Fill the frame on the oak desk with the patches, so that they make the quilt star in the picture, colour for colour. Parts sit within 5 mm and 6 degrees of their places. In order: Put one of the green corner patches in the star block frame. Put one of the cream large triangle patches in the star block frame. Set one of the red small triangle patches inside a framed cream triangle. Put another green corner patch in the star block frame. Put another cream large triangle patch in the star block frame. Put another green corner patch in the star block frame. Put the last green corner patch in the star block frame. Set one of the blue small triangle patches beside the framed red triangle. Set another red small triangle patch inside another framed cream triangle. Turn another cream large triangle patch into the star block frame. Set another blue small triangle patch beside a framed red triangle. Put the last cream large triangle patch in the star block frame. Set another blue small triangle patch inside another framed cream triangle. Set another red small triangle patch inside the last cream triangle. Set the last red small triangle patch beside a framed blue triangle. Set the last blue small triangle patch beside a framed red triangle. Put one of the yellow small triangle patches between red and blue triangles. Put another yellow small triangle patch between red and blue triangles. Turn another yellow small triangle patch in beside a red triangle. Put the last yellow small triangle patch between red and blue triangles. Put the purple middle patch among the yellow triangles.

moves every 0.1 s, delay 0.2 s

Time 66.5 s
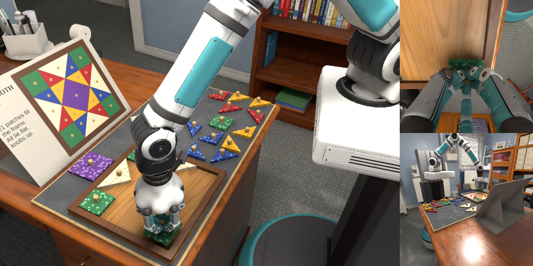C539 R484653367500600500514500401008t500488647i512496646m507510647r493510647l488496646e546514395

R501508500
R501506500t500511494i487504492m491487491r508489492l512504493
R502504499t500504498i495502497m497496497r503496497l504501497
R502502499t500499500i501500500m500501500r500501500l499500500
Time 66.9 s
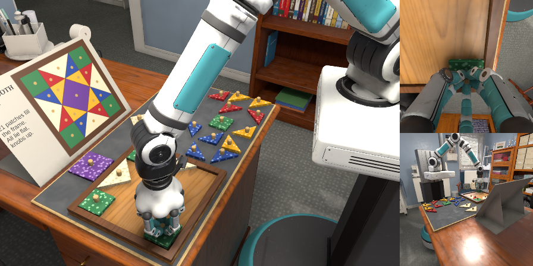C539 R484656366500600500514500401008t500488647i512496646m507510647r493510647l488496646e544516394

R501501499
R501500500t500499500i501500500m501500500r500501500
Rm501500500l499500500
Rt500497499i503499499m502502499r498502499l497499499
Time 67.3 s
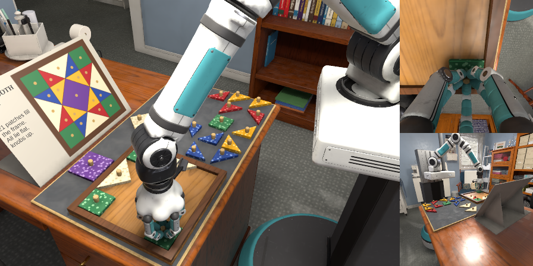C539 R484658366500600500514500401013t500486647i514496647m508512648r492512647l487496646e544517393

Rt500494499i505498499m503504499r497504499l495498499
Rt500495499l495498500
R501498501t500499500i502499501m501501500r499501501l498499501
R501492501t500498500i503499501m502503500r498502501l497499501
R502486502t500497500i503499500m502503500r498503500l497499500
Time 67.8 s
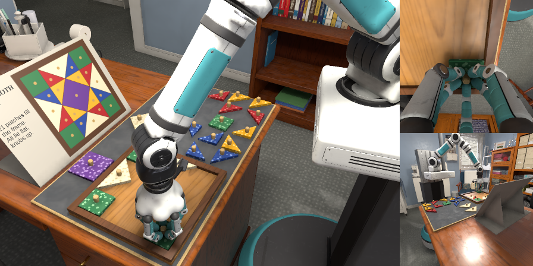C539 R484658366500600500514500401021t500481646i518494646m511515647r490515646l482494646e544517393

R505480513i503499500l497499500
R510478526500501500500
R514485538r499501500
R517495545
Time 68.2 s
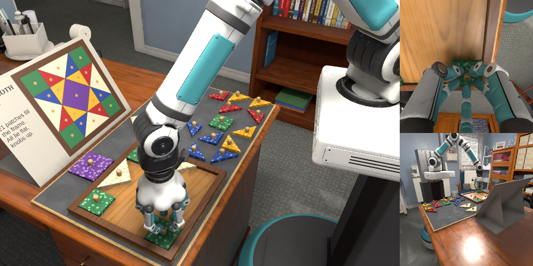C539 R485651370500600500513500401027t500479646i520493646m513517647r488517646l480493646e546513396

R518499549
R518499549
R519499549
R518499549501501500500
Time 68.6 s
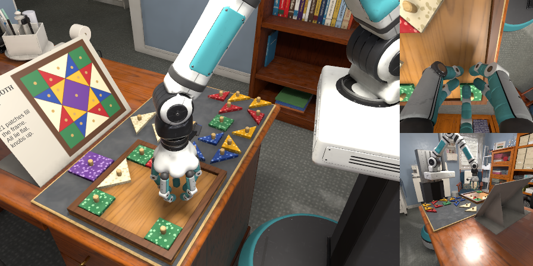C539 R492649390500600500513500401028t500478646i521493646m513518647r487518646l479493646e551506405

R518499549
R519499549
R518499549500501500500
R518499548
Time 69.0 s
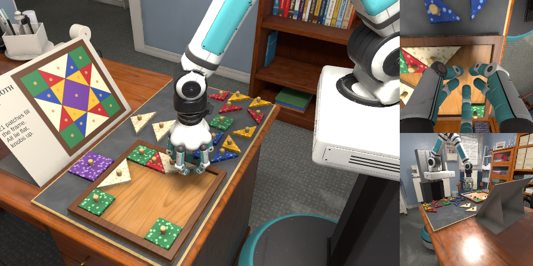C539 R500649411500600500512500401028t500478646i521493646m513518647r487518646l479493646e555501416

R518499548
R519499549
R518499549501501499500
R518499549
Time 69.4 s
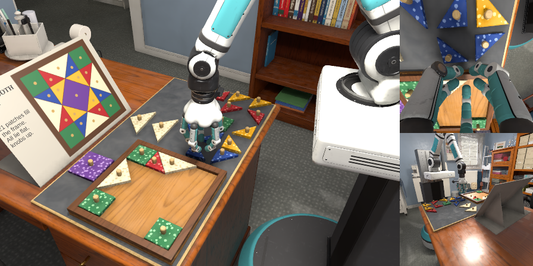C539 R508649433500600499511499401028t500478646i521493646m513518647r487518646l479493646e559498426

R518500549
R518499549
R518499548
R517499547501501500500
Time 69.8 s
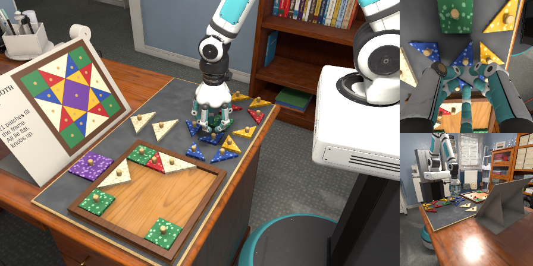C539 R516649454500600499510499401028t500478646i521493646m513518647r487518646l479493646e562498436

R515500541
R512501533
R508504520
R504506509
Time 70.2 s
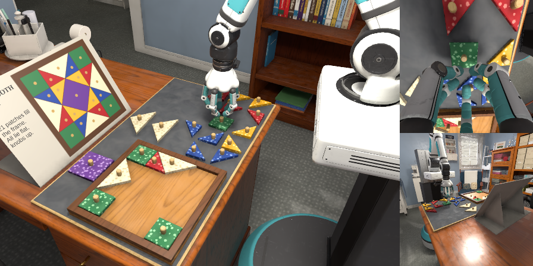C539 R523649473500600499509499400028t500478646i521493646m513518647r487518646l479493646e566498446

R502504503
hold
hold
R500499500
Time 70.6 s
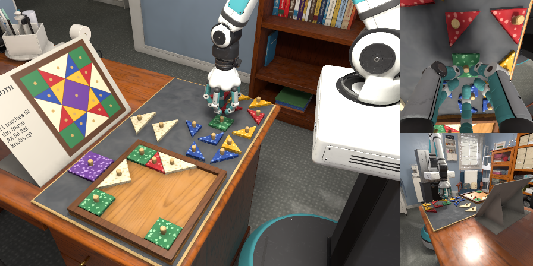C539 R524651478501600500509500400028t500478646i521493646m513518647r487518646l479493646e565500449

hold
R500500500
R500500499
hold
hold
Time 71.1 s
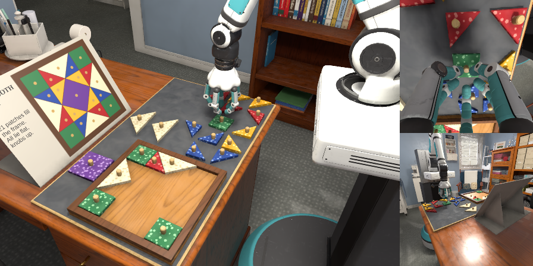C539 R524651478501600500509500400028t500478646i521493646m513518647r487518646l479493646e565500449

hold
R501509501
R501518501t500501500i499501500m499499500r500499500l501500500
R501521500t500505500i496502500m497496500r502496500l504501500
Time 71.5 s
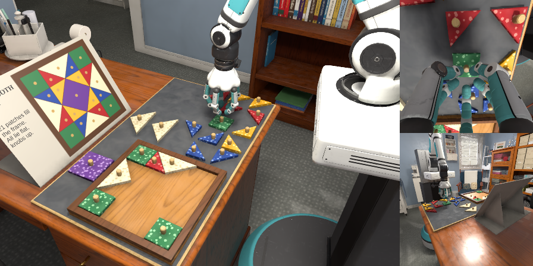C539 R524652477500600500509500400028t500478646i521493646m513518647r487518646l479493646e565500449

R501518500
R501512499t500505500i495501500m497496500r503496500l504502500
R501505500t500505500i495501500m497496500r503496500l504502500
Rt500504500i495501500m497496500r503496500l504502500
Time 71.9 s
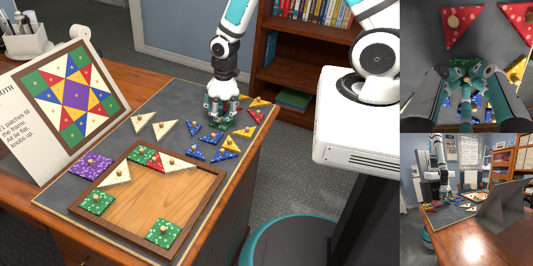C539 R524661477501600500509500400021t500482646i518495647m511515647r489515646l482494646e559505453

Rt500505500i495502500m497495500r503496500l505501500
Rt500505500i495502500m496495500r503496500l505501500
Rt500499500i497501500m499499499r501499500l505501500
Rt500501499i498501499m498497498r501499499l502500499
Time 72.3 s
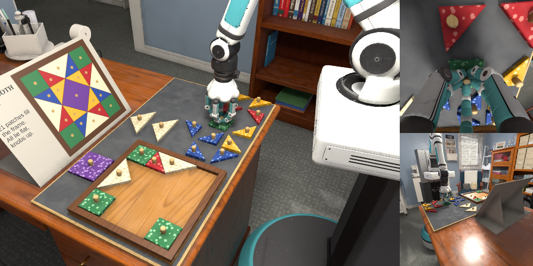C539 R524661477501600500509500400012t500487647i513496647m508511648r491511647l486496647e558506454

Rt500506496i491503495m494491494r506493495l507502495
R501496500t500512494i485505490m490486490r510487491l513504491
R501489500t500515492i481506487m487482487r512484488l518506488
R500478495
R498467487
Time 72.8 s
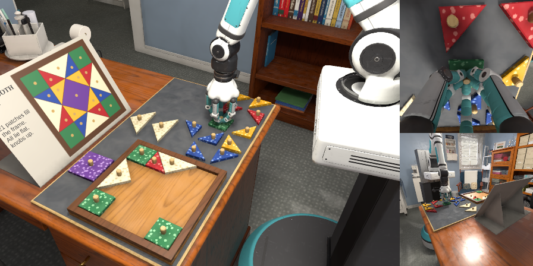C539 R524661478500600500509500400010t500488646i512496647m508510647r492510647l488496646e559505454

R495467474t500509495i487504492m492487491r508489492l512504493
R491477460500499500500t500510495m491487491r509488492
R488488452t500511493i485505490m490485489r510487490l514505491
R487495449499499500500t500513493i483506489m489484488r511486489l516505490
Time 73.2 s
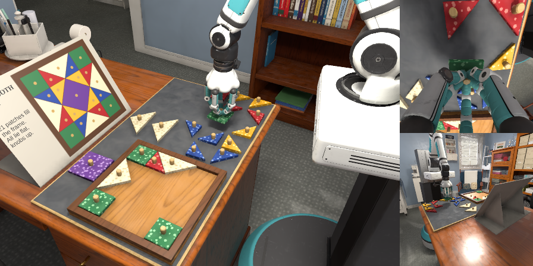C539 R522648469500600501509500400009t500488647i511496647m507510647r492510647l488496646e567497442

R487499448499499500500t500513492i482506488m489483487r512485488l517505489
R487500447499499500500
R488500447499498500500
R488499448
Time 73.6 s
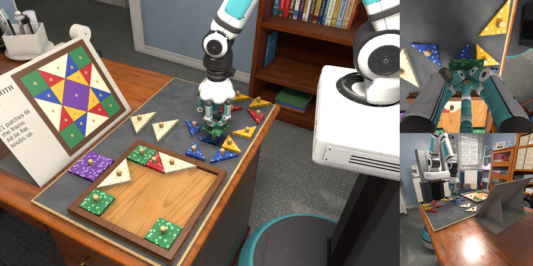C539 R516646449501600501511501401009t500488647i511496647m507510647r492510646l488496646e566495434

R488500449499499501500
R487501449499499501500
R488505454
R491512464499499500500
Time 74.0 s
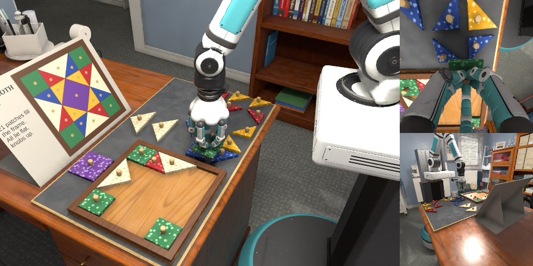C539 R510646426500600501513501401008t500488646i511496647m507510647r492510646l488496646e563496423

R495516478
R498514490
R500509498t500511494i485505491m491485490r509487491l514504492
Rt500509495i488505492m492488492r508489492l512504493
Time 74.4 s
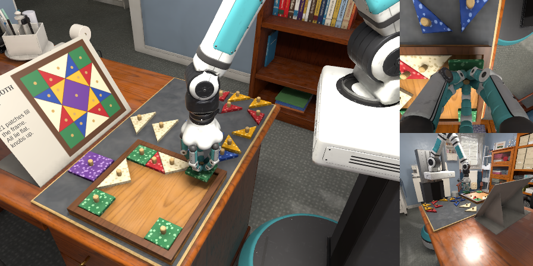C539 R506651410501600501514501401008t500488646i511496647m507510647r492510646l488496646e557500416

R501500501
hold
hold
hold
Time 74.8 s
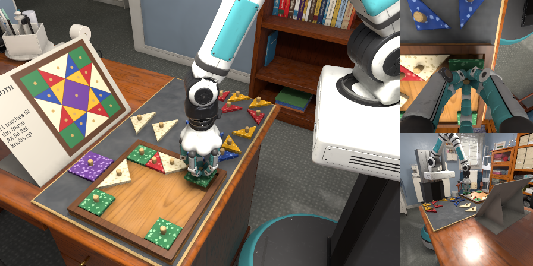C539 R506653409500600500514500401009t500488647i512496647m507510647r492510647l488496646e555501415

hold
R502499501
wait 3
R502503501
R502508501
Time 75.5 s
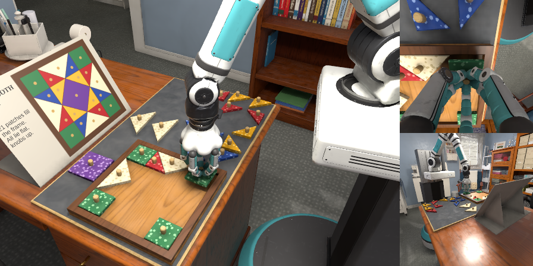C539 R506653409500600500514500401009t500488647i512496647m507510647r492510647l488496646e555501415

R502509502
R502507502t500508496i490503495m494490494r506492495l509503495
R503504502t500503498i497501498m498497498r502497498l503501498
R504502502t500499500i501500500m500501500r500501500l499500500
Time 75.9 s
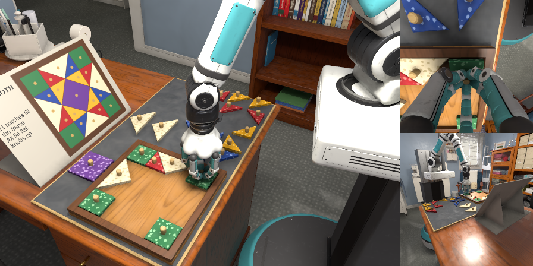C539 R506657409500600500514500401009t500488647i512496647m507510647r492510647l488496646e552503415

hold
R501500501t500499500m500500499r500500499l499500500
Ri501500500m501500500r499500500
Rt500497499i503499499m502502499r498502499l497499499
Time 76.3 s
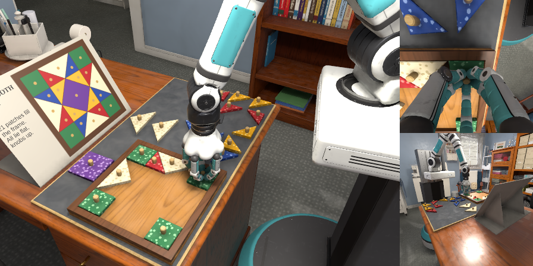C539 R507658410500600500514500401012t500486647i513496647m508512648r491512647l486496647e552504415

Rt500495499i505498499m504504499r497504499l496498499
Rt500496500i504499500m503504499r498504500l496498500
Rt500498501i502499501m501502500r499502501l498499501
R501494500t500497501i503499501m502503501r498503501l496499501
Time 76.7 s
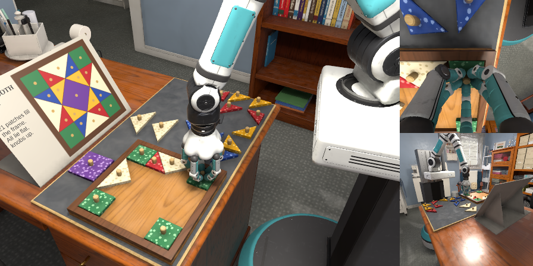C539 R507658410500600500514500401018t500483646i516495646m510514646r490514646l484495646e551504415

R502487502t500496500i503499500m502503500
R504480511500501500500
R505477523500503500500
R507484536500505500500
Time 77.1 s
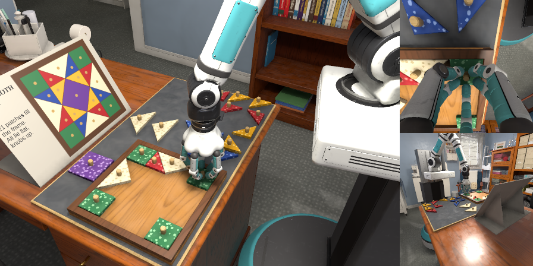C539 R507654411500600500514500401026t500479647i519494647m512517647r488517647l480494647e554502416

R510494545500506500500
R510499549500506500500
R511500549500506500500
R511499548501506500500
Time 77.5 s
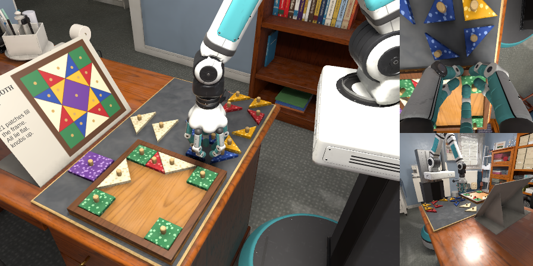C539 R511649427500600500507500400028t500478647i520493647m513518646r487517647l479493647e560498423

R510499546501506500500
R509500540501505500500
R507502531501504500500
R505504519
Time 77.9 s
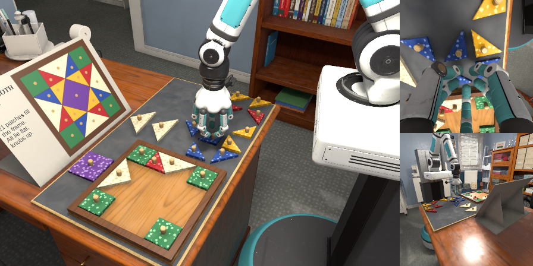C539 R515649448500600499497499400028t500478647i520493647m513518646r487517647l479493647e562497433

R503506509501501500500
R502504503
hold
R501499500
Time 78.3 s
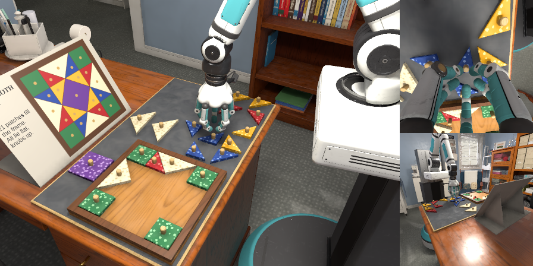C539 R516651455500600500494500400028t500478647i520493647m513518646r487517647l479493647e561499438

hold
R501501501
R501509501
R500517500t500502500i498501500m499499500r502498500l502501500
R500520500t500505500i495502500m497496500r504495500l505502500
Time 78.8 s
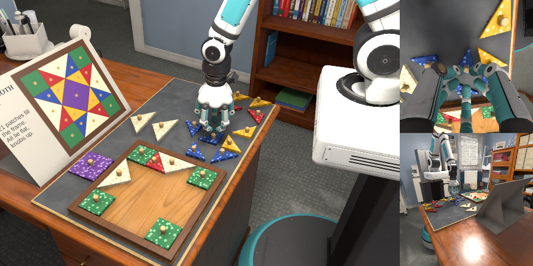C539 R516652455500600500494500400028t500478647i520493647m513518646r487517647l479493647e561499438

R501518500t500505500
R502512500t500505500i495502500m497496500r504495500l505501500
R501505500t500505500i495501500m497496500r504495500l505501500
Rt500505500i495501500m497496500r504495500l505501500
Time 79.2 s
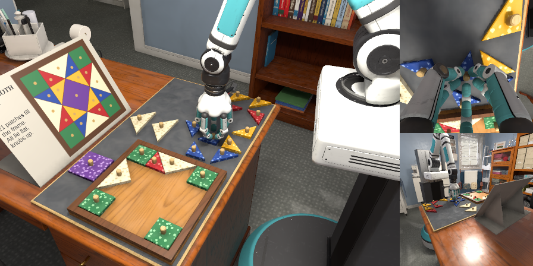C539 R516660455500600500494500400021t500482647i517495647m511516647r490514647l483495647e554504441

Rt500505500i494501500m497496500r504494499l506502500
Rt500500499i499500500m497496500r501498499l506502500
Rt500500499i499500499m497495500l501501499
R501499501t500505498i492502496m497496497r505493496l506502496
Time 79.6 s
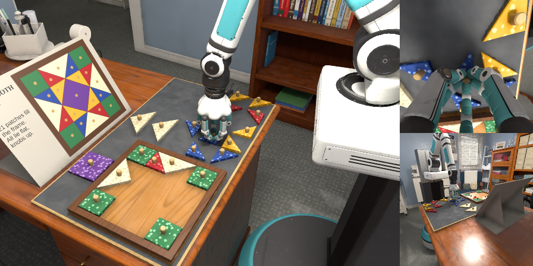C539 R516661455500600500494500400012t500486647i513496648m508512647r493511648l487496648e553505441

R501492501t500511496i485505492m493491493r509487492l513504492
R500483499t500515492i480507487m489486487r513482487l520507487
R497472491t500515492i480507487m489485488r513482486l520507487
R491465482
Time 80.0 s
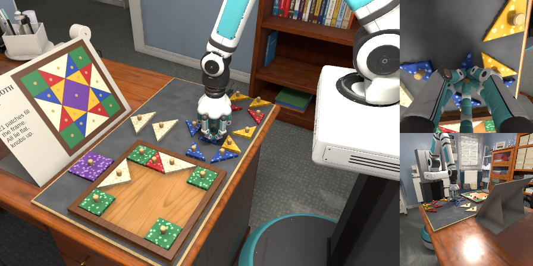C539 R516660455500600500494500400010t500487647i513496648m508510647r493510648l488496647e554504441

R484472469499501500500l519506487
R478484458
R475493453
R475497451500501500500
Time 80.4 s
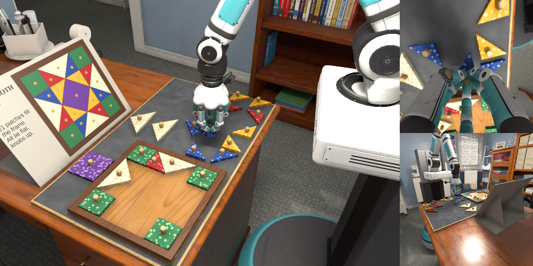C539 R512648447500600500494500400008t500488647i512496647m507510646r494510648l489496647e562497433

R475500451
R476502454
R480508462
R485514472
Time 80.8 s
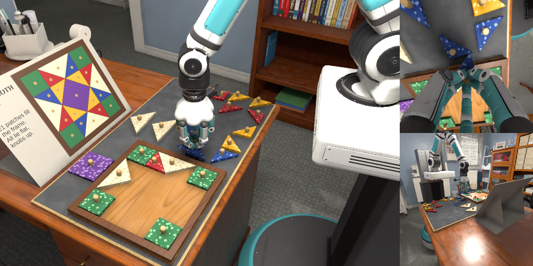C539 R500646425500600501492501400008t500488647i512496647m507510646r494510648l489496647e558499423

R493516485499501500500
R498513495
R501506500499500501500
hold
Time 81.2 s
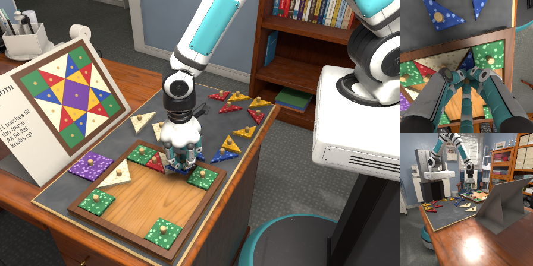C539 R493651412501600501492501400008t500488647i512496647m507510646r494510648l489496647e550504417

hold
hold
R500504501500501500500
R500509501500502500500
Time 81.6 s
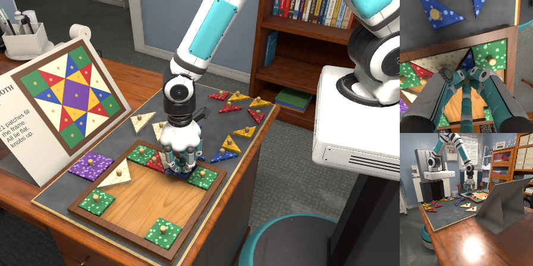C539 R493653412500600500492500400008t500488647i512496647m507510646r494510648l489496647e549505417

R501509501
R502506501t500510494i485505491m492488491r509485490l515504491
R503504502t500504498i495502497m497496497r503495497l505501497
R504502503t500499500i501500500m500501500r500501500l499500500
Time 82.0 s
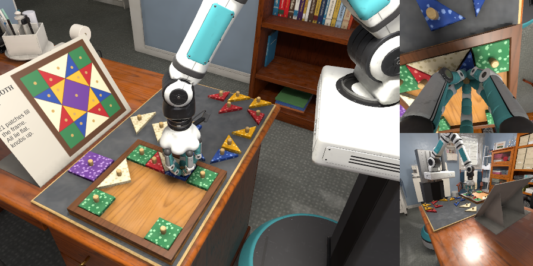C539 R493656412500600500490500400008t500488647i512496647m507510646r494510648l489496647e547507417

R503501502r500501500
Rt500499500m500501500
R501500501i501500499m500500499r500500499l499500499
Rt500497499i503499499m502502499r498502499l497499499
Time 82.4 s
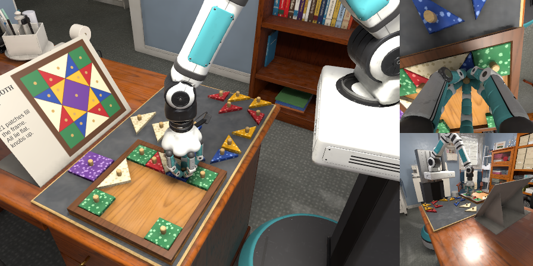C539 R494658413500600500490500400012t500486647i514496648m508512647r493511648l487496647e546508417

Rt500494499i505498499m504504499r495505498l494498499
Rt500495500m504504500r495505499l495498500
Rt500498500i502499500m502502500r497503499l497499500
R501498500t500499500i502499500m501501500r499502500l498499500
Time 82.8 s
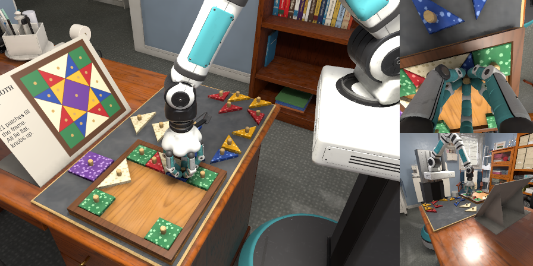C539 R494658413500600500490500400019t500482646i517495646m510514646r490514647l484495646e546508417

R501492500t500497500i503499500m501502500r499502500l497499500
R502485503t500497500
R505480514
R509478527500501500500
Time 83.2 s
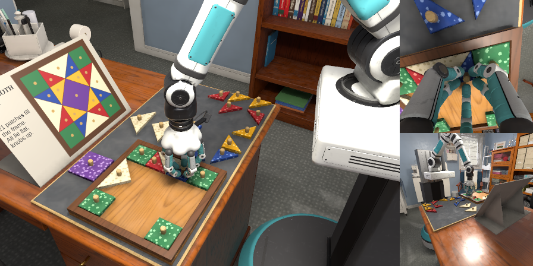C539 R494656413500600500490500400025t500479647i520494646m512516646r488517646l481494646e547507417

R513486539500502500500
R515495547500502500500
R516499551500502500500
R516499551500502500500
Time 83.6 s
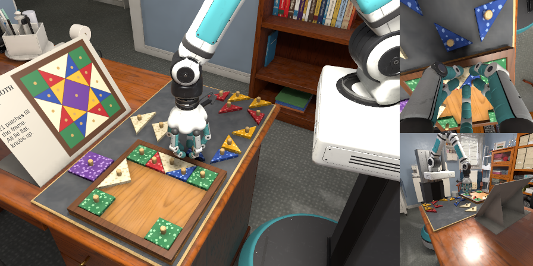C539 R498649427500600500488500401027t500478647i521493646m513517646r487518647l479493646e554502423

R516499551501502500500
R516499550501502500500
R516499550501502500500
R516500551501502500500
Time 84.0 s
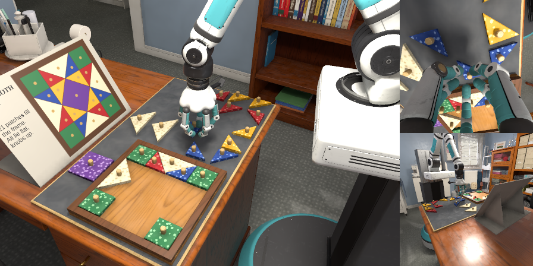C539 R505649449500600499485499401028t500478647i521493646m513517646r487518647l479493646e557500434

R516500551501502500500
R516499551501502499500
R516499550500502499500
R516499550500502500500
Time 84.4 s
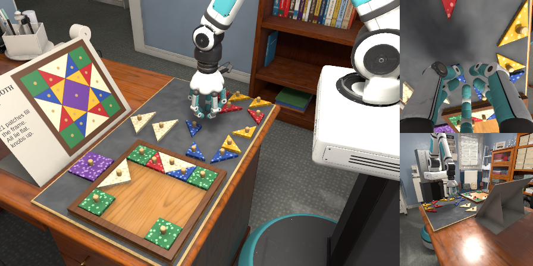C539 R512649471500600500482500402028t500478647i521493646m513517646r487518647l479493646e560501444

R516499550501503500500
R516499551
R516499550501502500500
R515500548501502500500
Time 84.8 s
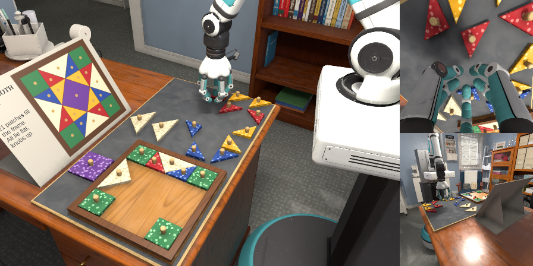C539 R518649494500600499478499402028t500478647i521493646m513517646r487518647l479493646e564503455

R513500542501502500500
R511501533
R507504520501501500500
R504506509
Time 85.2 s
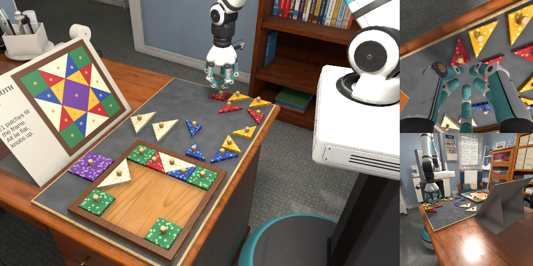C539 R525649514500600499476499403028t500478647i521493646m513517646r487518647l479493646e567507465

R501504503
hold
hold
R501499499
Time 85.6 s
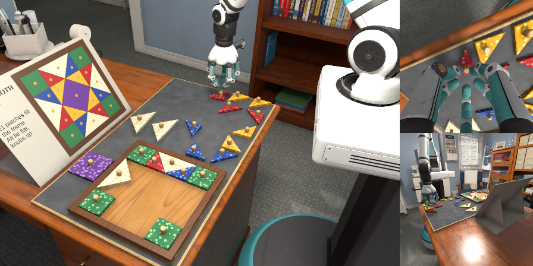C539 R526652518500600500475500403028t500478647i521493646m513517646r487518647l479493646e567509469

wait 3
R501499499
hold
hold
R500509499
R500518499t500502500i499500500m499499500r501499500l501500500
R500521499t500505500i496501500m498497500r503496500l505501500
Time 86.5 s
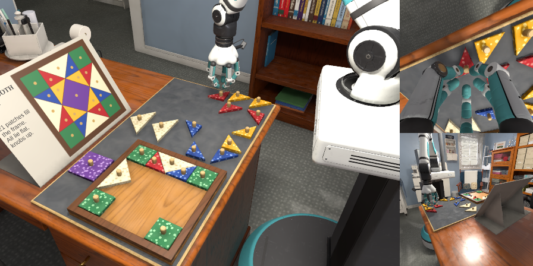C539 R526652518500600500475500403028t500478647i521493646m513517646r487518647l479493646e567509469

R501518499t500505500
R501511499t500505500i495502500m497496500r503496500l505502500
R501504500t500505500i495502500m497496500r503496500l505502500
Rt500505500i495502500r503496500l505502500
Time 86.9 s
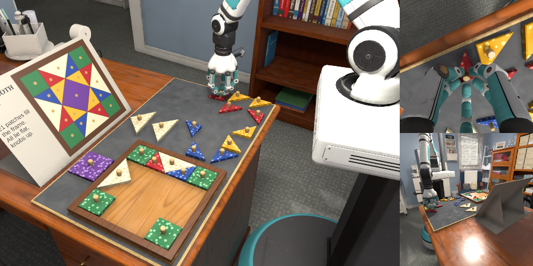C539 R526660518500600500475500403022t500482647i519494647m511516646r489515647l482494647e563514472

Rt500505500i495502500m497496500r503495500l505502500
Rt500506500i495502500m497496500r503495500l505502500
Rt500500499i495502500m498498500r500499499l501500499
R501499499t500505497i495501497m497496497r504494496l506502496
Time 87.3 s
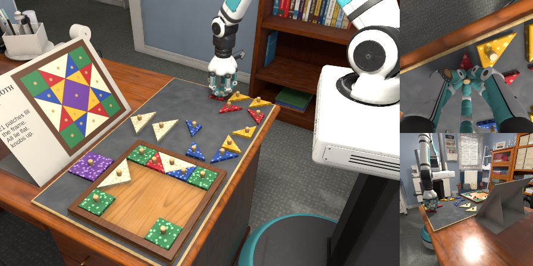C539 R526661518500600500475500403012t500487647i514496647m509512647r492512647l487496647e563515473

R501493499t500509494i488503492m493490492r508488491l513504492
R500484498t500513493i485505489m491487490r511485489l518506489
R496472493t500510495i488504492m493490493r509488492l514504492
R491466484
